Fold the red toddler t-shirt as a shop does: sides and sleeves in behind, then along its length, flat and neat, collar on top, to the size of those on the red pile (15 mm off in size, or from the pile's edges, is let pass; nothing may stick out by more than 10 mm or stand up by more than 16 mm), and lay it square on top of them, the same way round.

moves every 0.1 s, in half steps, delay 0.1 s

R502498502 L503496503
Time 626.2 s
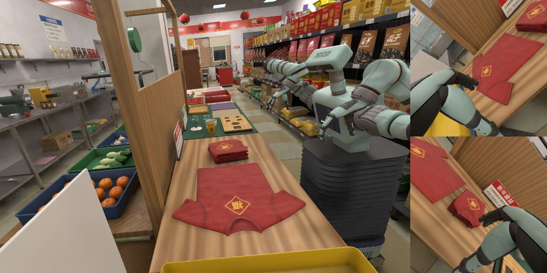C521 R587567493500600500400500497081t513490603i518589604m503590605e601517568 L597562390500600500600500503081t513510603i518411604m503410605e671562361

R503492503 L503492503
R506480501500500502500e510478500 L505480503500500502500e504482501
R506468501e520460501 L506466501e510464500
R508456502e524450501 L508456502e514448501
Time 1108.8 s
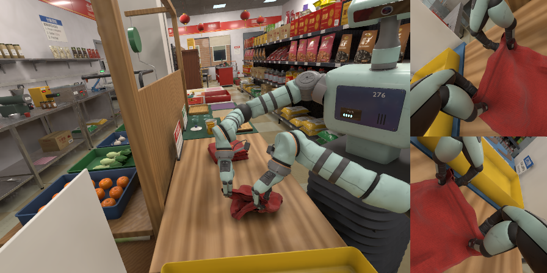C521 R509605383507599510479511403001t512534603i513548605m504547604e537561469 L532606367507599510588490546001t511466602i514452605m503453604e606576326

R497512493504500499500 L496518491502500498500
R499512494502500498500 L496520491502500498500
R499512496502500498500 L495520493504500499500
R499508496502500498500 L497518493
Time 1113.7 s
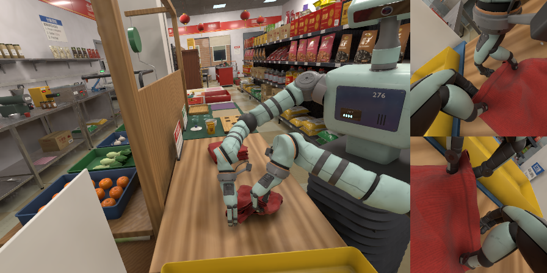C521 R510619372503600505487505401048t513509605i517569605m504569605e541569459 L531605366507599509588490546001t511466602i514452605m503453604e606575325

hold
hold
R504500501502500498500t500501500
R504502501505500497500
R504502499505500497500
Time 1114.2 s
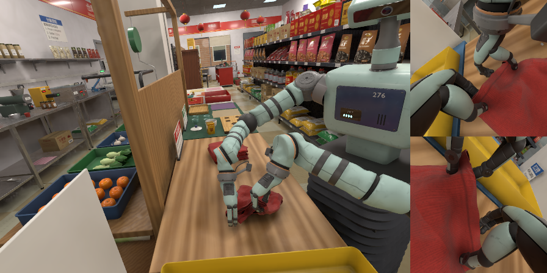C521 R510619372504600505487506401048t513509605i517569605m504569605e541569459 L531605366507599509588490546001t511466602i514452605m503453604e606575325

R502502498505500497500
R502502500
hold
hold
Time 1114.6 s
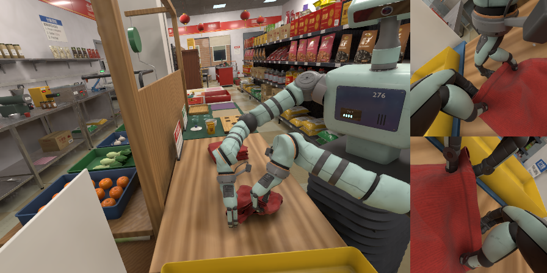C521 R510620372506600508487509401048t513509605i517569605m504569605e541569457 L531605366507599509588490546001t511466602i514452605m503453604e606575325

R502500500
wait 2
R502500500502500498500t500505500i500495500m500495500
R503500503503500497500
R503502505505500497500i500495500
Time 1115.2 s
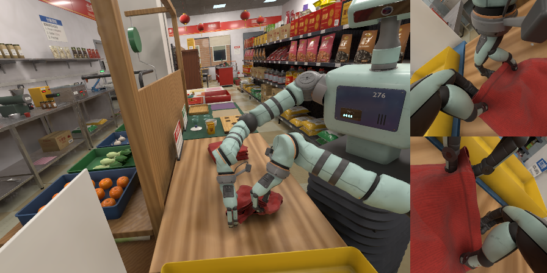C521 R510620372507599509488510401043t513511605i517566605m504566605e540568457 L531605366507599509588490546001t511466602i514452605m503453604e606575325

R503502507505500497500t500505500i500495500m500496500
R503502507505500497500i500495500m500496501
R503502507505500497500t500504500i500495500m500496501
R503502507505500497500t500505500i500496500m500496501
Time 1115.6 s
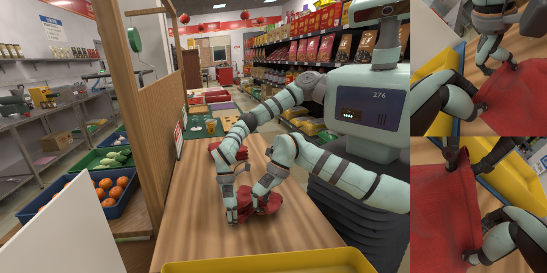C521 R510620373509599513488514402034t512515605i517560605m504562605e540568456 L531605366506599509588490546001t511466602i514452605m503453604e606575325

R502502509505500495500t500505500i500496500m500496500
R502502509507502495500t500505500i500496500m500496500
R503504507509502496500t500505500i500496500m500496501
R505504507510500494500t500505500i500495500m500497501
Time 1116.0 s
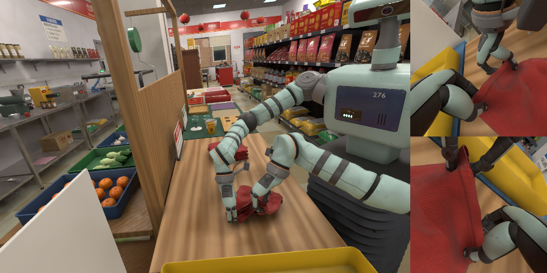C521 R510620375512598517488518402024t513520605i517555605m504556604e540566455 L531605366507599509588490546001t511466602i514452605m503453604e606575325

R504504509510500494500t500505500i500495500m500497501
R502504509508500494500t500506500i500495500m500496501
R502504509508500494500t500506500i500495500
R502504509508500494500t500506500i500495500m500497501
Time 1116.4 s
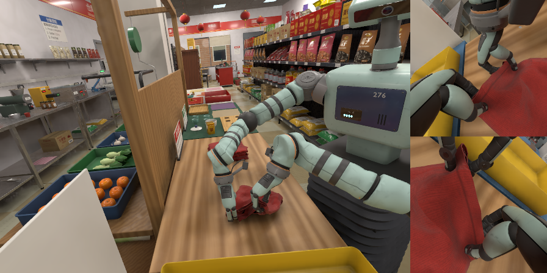C521 R511620376516596522489524404013t512525605i517550606m504550605e539565452 L531605366506599509588490546001t511466602i514452605m503453604e606575325

R503504507507500495500t500507500i500494500m500496501
R503504507t500508500i500494500m500496501
Rt500508499i500493499m500496500
R503504507t500505499i500492498m500495500
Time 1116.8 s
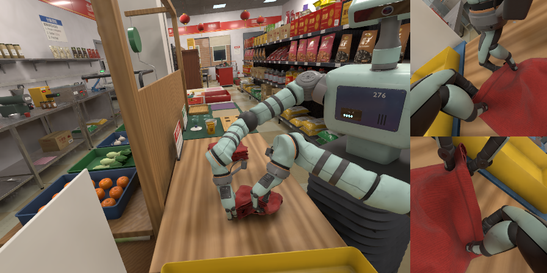C521 R511620377518595525490527404006t512528606i518547607m504546606e539564451 L531605366506599509588490546001t511466602i514452605m503453604e606575325

Ri500496499m500495500
Rm500495500
R502506502m500494499
Rt501513496i499493497m500498498
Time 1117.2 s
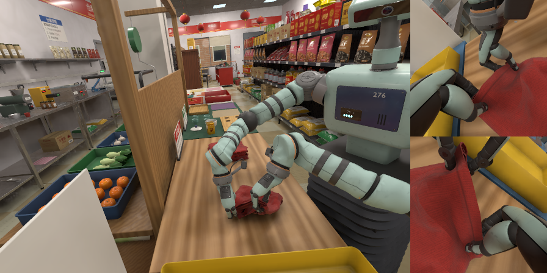C521 R511620377518595525490527404005t512526606i518545606m504541606e539564451 L532605366506599509588490546001t511466602i514452605m503453604e606575325

Rt502524492i499486495m500495497
R503506505t503533486i498481491m500492495
Rt504534485i497480491m501491495
R502506502t504535484m502490494
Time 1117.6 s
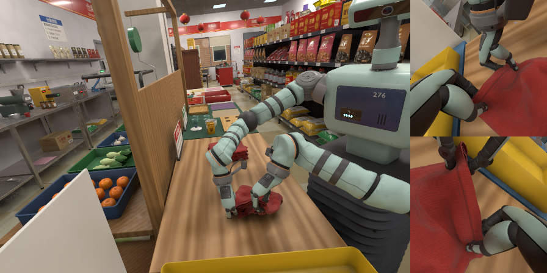C521 R511620377518595525490527404002t512528606i518542605m503543606e539565451 L532605366506599509588490546001t511466602i514452605m503453604e606575325

Ri497481490
hold
Rm498490495
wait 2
R502500502
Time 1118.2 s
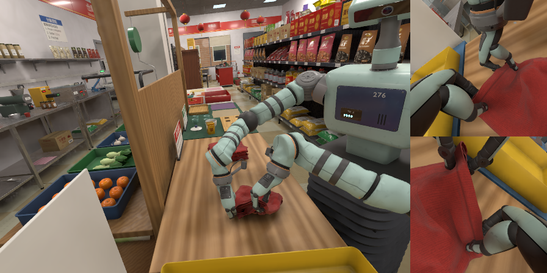C521 R511620377518595525490528404001t512528606i518541605m506542605e539564451 L532605366506599509588490546001t511466602i514452605m503453604e606575325

R501494504498500502500
R501488506495500505500
R503480507492500506500
R502472509490502506500
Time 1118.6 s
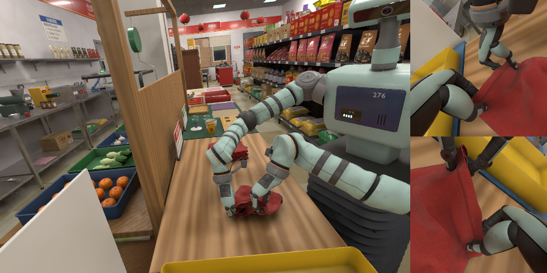C521 R510618378516596523489524404001t512528606i518542605m507543606e539564454 L531605366507599509588490546001t511466602i514452605m503453604e606575325

R502468509490502506500t503528489i498486494m497492496
R500468508492502506500t502520493i499491496m497494497
R498468508492504506500
R500472508493504505500
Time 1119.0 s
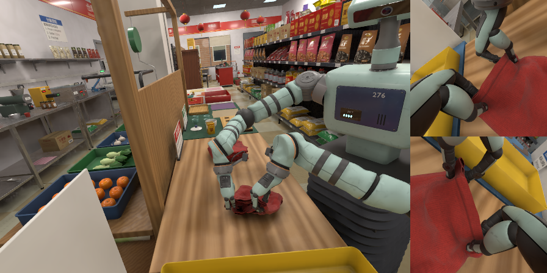C521 R510611379511598515485517403001t512528606i519542605m503543606e538563461 L531605366507599509588490546001t511466602i514452605m503453604e606575325

R500474508493504505500
R501480506495504505500
R501486504497504503500
R502490502
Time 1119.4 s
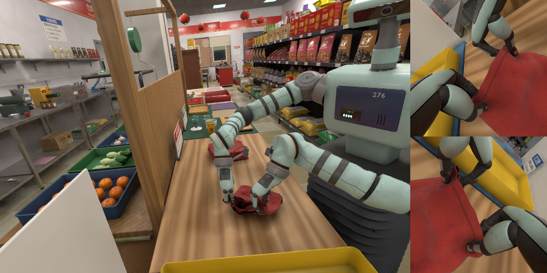C521 R509608380508599512482513402001t512529606i519542606m503543606e537562465 L531605366507599509588490546001t511466602i514452605m503453604e606575325

hold
hold
hold
R503492503498500502500 L503492503
R506484508 L505488505500500502500
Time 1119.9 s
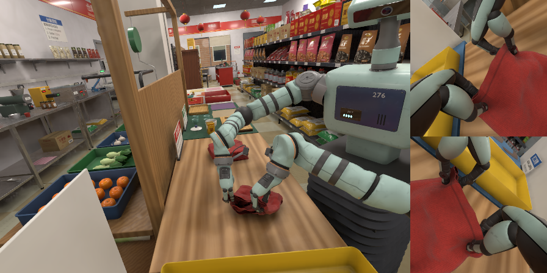C521 R509607381508599511482512402001t512529606i519542606m503543606e537562466 L531605366507599509588490546001t511466602i514452605m503453604e605575326

R508476510495500503500 L509484506497502503500
R509472512495500505500 L510480509
R511468517495502505500 L512476511498500502500
R512466519495502503500 L513472513497500503500
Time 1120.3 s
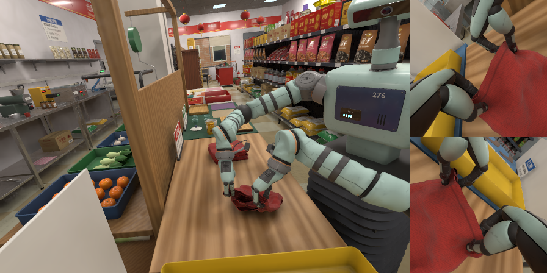C521 R510602384505600507481508402001t512529606i519542606m503543606e537560471 L533601368505600507589492546001t511466602i514452605m503453604e605574326

R514468520495500503500t502521493i498489496m501493497 L515472516497500503500
R514468520495502503500t502520494i498490496 L515472516496500501500
R514468520 L516472518496500501500
R516468520498502502500 L518472521498500502500
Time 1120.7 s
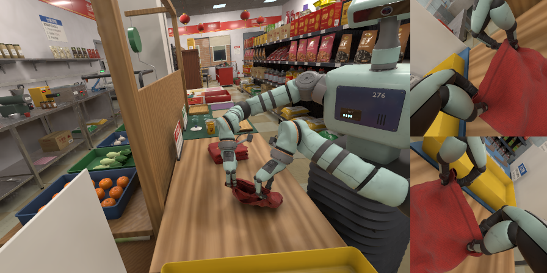C521 R513595388503600504479504402001t511530606i520543606m503544607e538558478 L536595372503600504589496546001t511466602i514452605m503453604e604573328

R516472520t503520493 L518472519
R514476520t503521493i497488495m501491496 L516474518498500502500
R511480515500500500500t503520493i497489495m501492496 L513480515e491486502
R510486509 L512486511e493482496
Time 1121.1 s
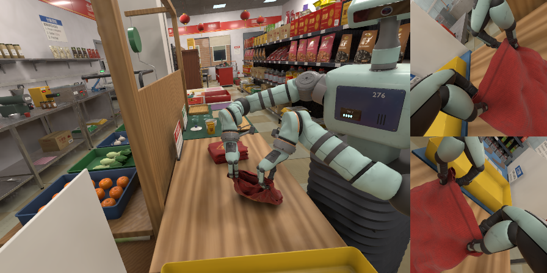C521 R515591392502600503479503402001t511530606i518543606m504544607e538555483 L538591376502600503589497546001t511466602i514452605m503453604e602572329

R507492504 Le495488495
hold
L502496498
hold
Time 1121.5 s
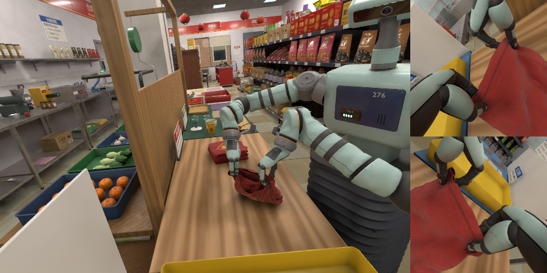C521 R516590393502600503479503402001t511530606i517543606m504544607e538554484 L539590376502600503589497546001t511466602i514452605m503453604e601570329

hold
hold
R507492506500500502500 L507494504500500502500
R510490510498502502500 L512490511
R515486516498502502500 L516484518498500502500e489484502
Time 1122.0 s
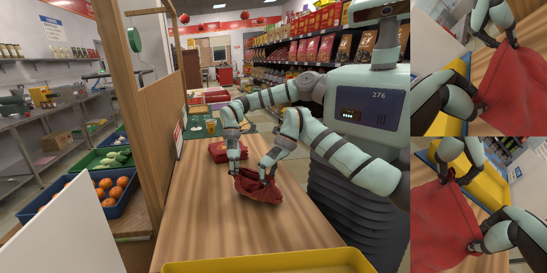C521 R517590394502600502479502402001t511530606i517543606m504544607e539554486 L540589377501600503589498546001t511466602i514452605m503453604e601570329

R518480521497500503500 L520480521497500503500e484468496
R519476523 L520478521e485470501
R519474523498500502500 L520474521498500502500i502517492e484474507
R518470521 L520470521e481464504
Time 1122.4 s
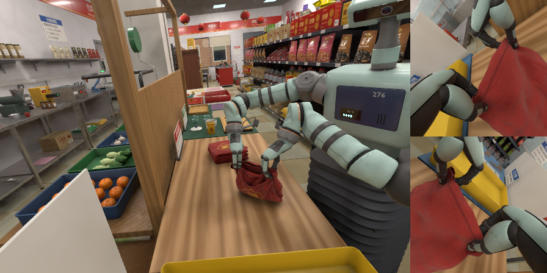C521 R521585399500600500478500402001t511530606i517543606m504544607e540551492 L544585383499600500589500546000t513465602i520453605m503453604e598564329

R516468518 L516468518e478448497
R513466515500500500500 L515466516t503479490i495514493m501507497e479436493
R513464513 L513464513i493512495e481432494
R512464511 L512464511e484434496
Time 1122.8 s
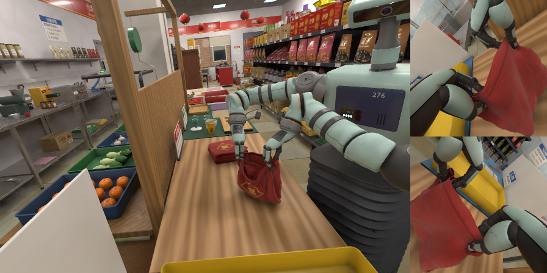C521 R523579402499600500478500402001t511530606i517543606m504544607e541546496 L546579386499600500589501546000t512463602i523455604m503453604e593551328

R510468509 L510466509i494513494e490442498
R507474506 L509472506i498516492
R505478503 L507478504m501508497
L504488501
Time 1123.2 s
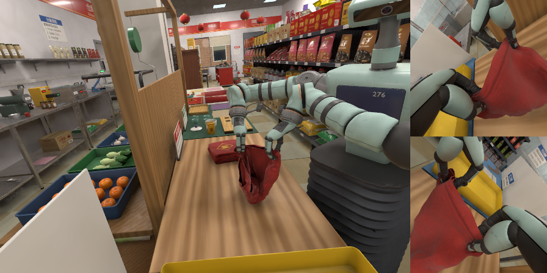C521 R524573404500600500478500402001t511530606i517543606m504544607e542543497 L547573388500600500589500546000t510463602i520454605m503452604e591541328

L502494498t505481491
hold
hold
R504496501
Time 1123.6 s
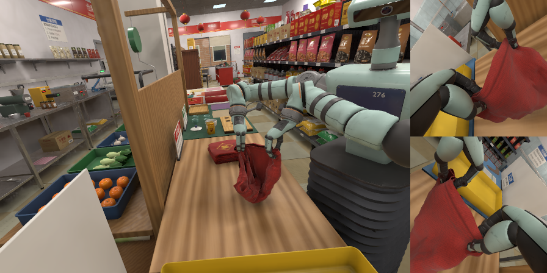C521 R524573404500600500478500402001t511530606i517543606m504544607e542543497 L547573387500600500589500546000t511462602i520454605m503452605e591541328

hold
R504488499e500486500 L504488501e499444496
R504470499e504460501 L506472501e505368495
R504456501500500502500e508442502 L504456499e517338506
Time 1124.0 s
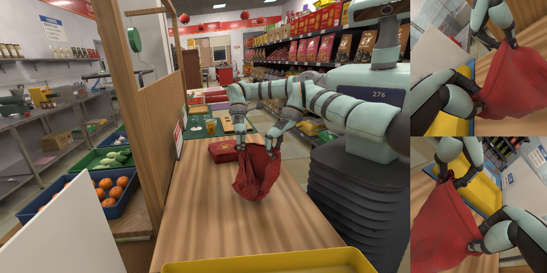C521 R524570404500600500478500402001t511530606i517543606m504544607e542538498 L547571388500600500589500546000t511462602i520454605m503452605e592527327

R504452501e508440500 L504450499e521352515
R504460499500500500500e505450497 L504458499e520382519
R502476498e503466497 L502476498e516412520
R498494498e500486498 L499492496e509448516
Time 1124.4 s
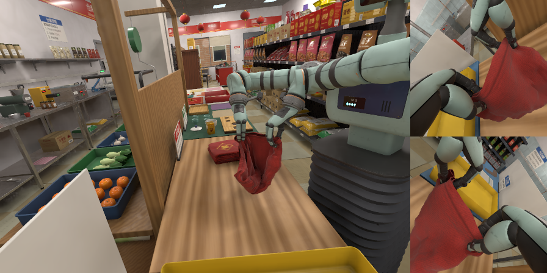C521 R524562404499600500478500402001t511530606i517543606m504544607e543527498 L548562388499600500589501546000t511462602i520454605m503452605e596499332

Le505478507
hold
hold
hold
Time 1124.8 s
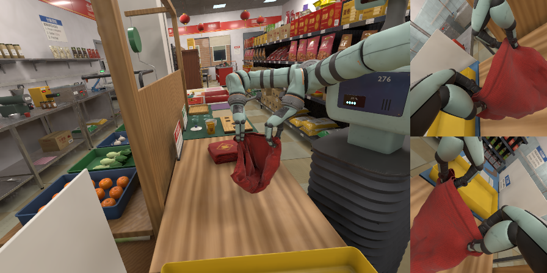C521 R524563404500600500478500402001t511530606i517543606m504544607e543527498 L547563387500600500589500546000t511462602i520454605m503452605e597496333

hold
hold
hold
hold
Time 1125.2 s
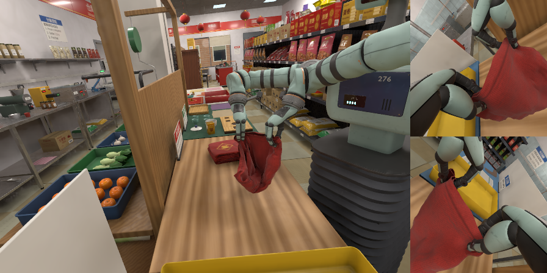C521 R524563404499600500478500402001t511530606i517543606m504544607e543526498 L547563387500600500589500546000t511462602i520454605m503452605e597496333

hold
hold
hold
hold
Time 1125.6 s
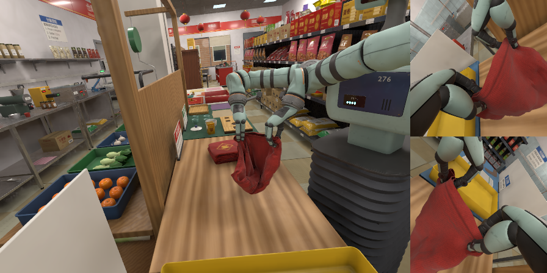C521 R524563404500600500478500402001t511530606i517543606m504544607e543526498 L547563387500600500589500546000t511462602i520454605m503452605e597496333

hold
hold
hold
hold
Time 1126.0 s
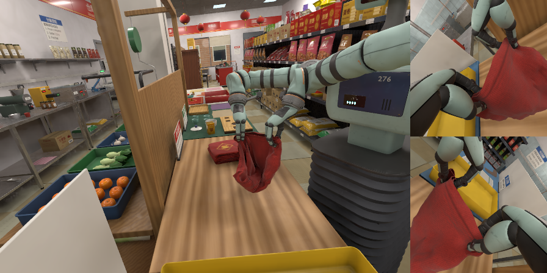C521 R524563404500600500478500402001t511530606i517543606m504544607e543526498 L547563387500600500589500546000t511462602i520454605m503452605e597496333

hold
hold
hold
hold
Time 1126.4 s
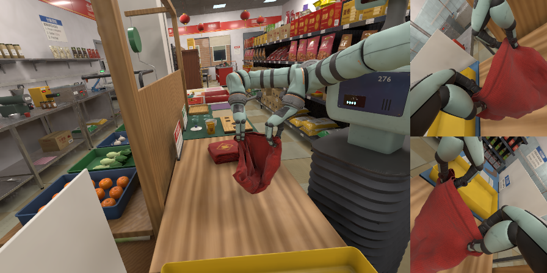C521 R524563404500600500478500402001t511530606i517543606m504544607e543526498 L547563387500600500589500546000t511462602i520454605m503452605e597496333

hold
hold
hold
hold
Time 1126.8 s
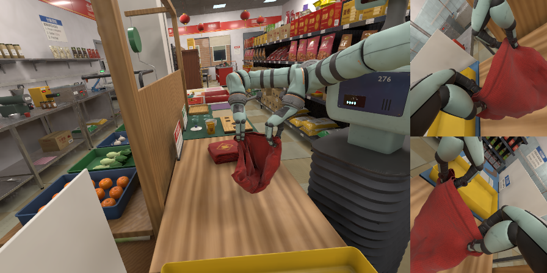C521 R524563404500600500478500402001t511530606i517543606m504544607e543526498 L547563387500600500589500546000t511462602i520454605m503452605e597496333

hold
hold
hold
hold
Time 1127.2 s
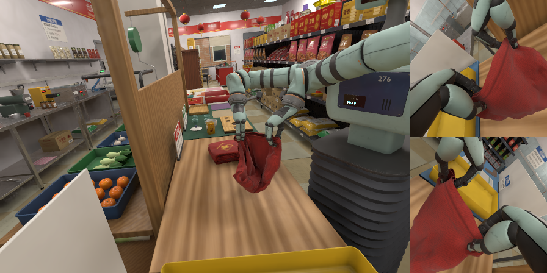C521 R524563404500600500478500402001t511530606i517543606m504544607e543526498 L547563387500600500589500546000t511462602i520454605m503452605e597496333

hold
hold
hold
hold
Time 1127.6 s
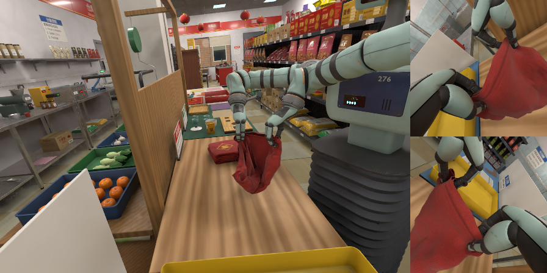C521 R524563404500600500478500402001t511530606i517543606m504544607e543526498 L547563387500600500589500546000t511462602i520454605m503452605e597496333

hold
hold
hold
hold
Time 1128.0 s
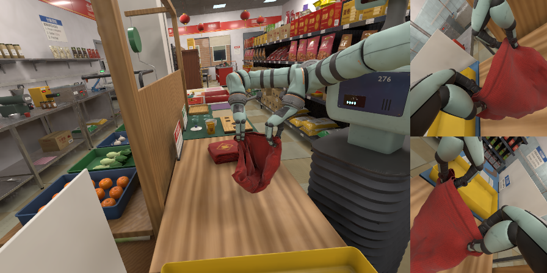C521 R524563404500600500478500402001t511530606i517543606m504544607e543526498 L547563387500600500589500546000t511462602i520454605m503452605e597496333

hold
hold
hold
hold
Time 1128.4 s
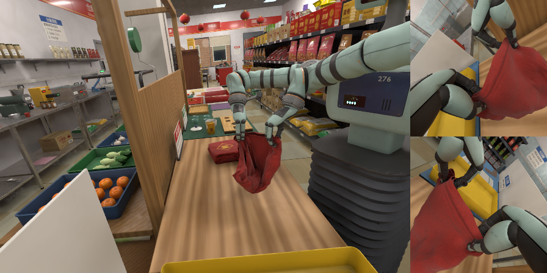C521 R524563404500600500478500402001t511530606i517543606m504544607e543526498 L547563387500600500589500546000t511462602i520454605m503452605e597496333

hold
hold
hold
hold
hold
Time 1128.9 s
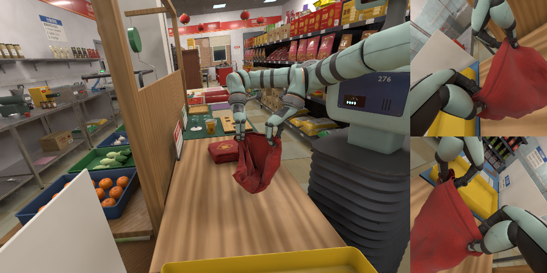C521 R524563404500600500478500402001t511530606i517543606m504544607e543526498 L547563387500600500589500546000t511462602i520454605m503452605e597496333

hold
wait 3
R503496497 L503498497 B500499500
R504496493 L504498493 B499497500
R505498489 L504496491 B498496500
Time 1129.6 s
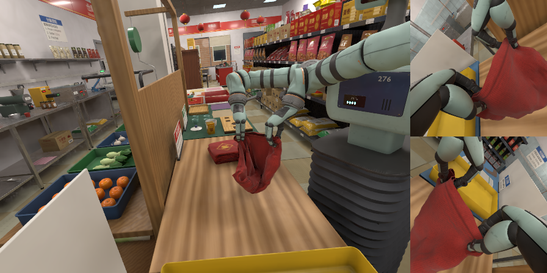C521 R524563404499600500478500402001t511530606i517543606m504544607e543527498 L547563387500600500589500546000t511462602i520454605m503452605e597496333

R505498489 L505496489 B497495500
R506496485 L506496485 B497493500
R504496481 L504498481 B497491500
R503498478 L503498478 B496490500
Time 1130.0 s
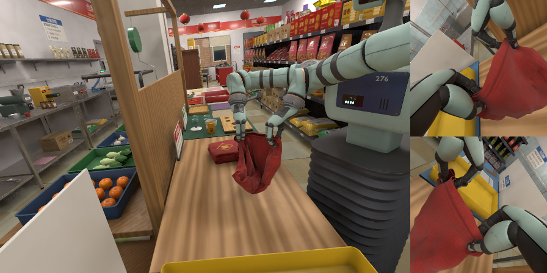C521 R524563404499600500478500402001t511530606i517543606m504544607e541527498 L548562387500600500589500546000t511462602i520454605m503452605e598496333

R501498478 L503498476 B495489500
R506496475 L506496475 B495488500
R506494473 L506496473 B495488500
R505496470 L507498471 B494487500
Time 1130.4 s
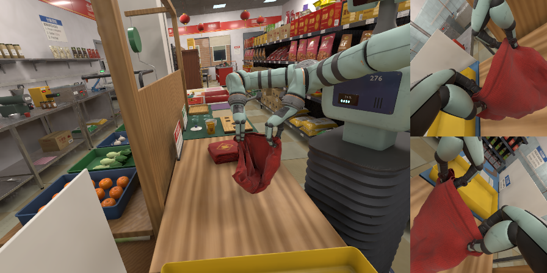C521 R524563404500600500478500402001t511530606i517543606m504544607e539528498 L547563387500600500589500546000t511462602i520454605m503452605e600496333

R505498468 L506498466 B494486500
R508496467 L506496466 B494485500
R505496468 L505496468 B494485500
R503498468 L505498468 B493485500
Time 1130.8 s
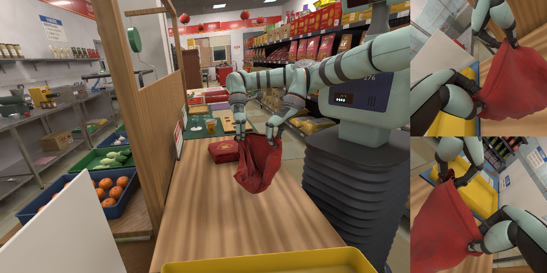C521 R524563404500600500478500402001t511530606i517543606m504544607e536529499 L547563387500600500589500546000t511462602i520454605m503452605e603497334

R505496468 L505496468 B493485500
R508494467 L505496468 B494485500
R505496468 L505496468 B494485500
R503498468 L503498468 B494486500
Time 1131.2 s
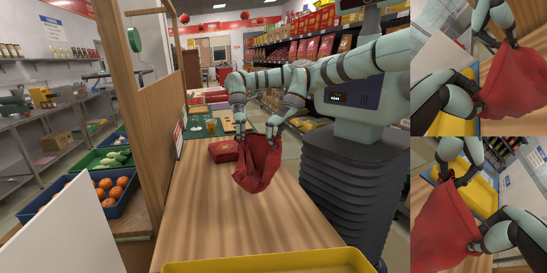C521 R524563404500600500478500402001t511530606i517543606m504544607e534529499 L547563387500600500589500546000t511462602i520454605m503452605e606498336

R505498470 L505498470 B494487500
R506496473 L507496471 B495487499
R506494475 L506496473 B495488499
R503496478 L503498478 B495489500
